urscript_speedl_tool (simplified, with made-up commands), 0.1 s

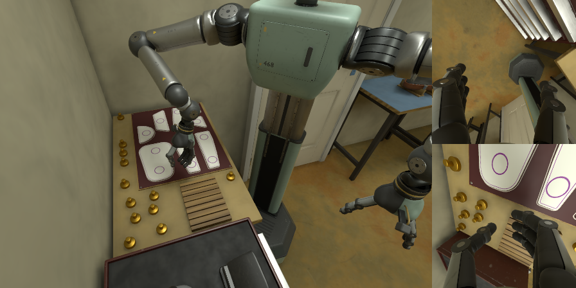R -146 699 650, -25 94 -25, 73 35 58, 27, tips 0 -23 145, 23 22 147, 0 22 147, -23 22 146. L 433 560 310, 0 100 1, -86 0 51, 126, tips 0 76 145, 23 -74 147, 0 -74 147, -23 -74 147. Base. Camera 1676, 1 67 74, 100 -2 0

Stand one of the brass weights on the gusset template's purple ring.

right: speedl(in_tool([-0.093, -0.232, 0.085, -0.66, -0.13, 0.63]), a=5)
right: rq_move(198)
right: set_thumb([0.000, 0.000, 0.000])
right: set_index([0.000, 0.000, 0.000])
right: set_middle([0.000, 0.000, 0.000])
right: set_ring([0.000, 0.000, 0.000])
left: speedl(in_tool([0.000, 0.000, 0.000, 0.00, 0.00, 0.00]), a=5)
left: rq_move(0)
left: set_thumb([0.000, 0.000, 0.000])
left: set_index([0.000, 0.000, 0.000])
left: set_middle([0.000, 0.000, 0.000])
left: set_ring([0.000, 0.000, 0.000])
set_base([0.000, 0.000, 0.00])
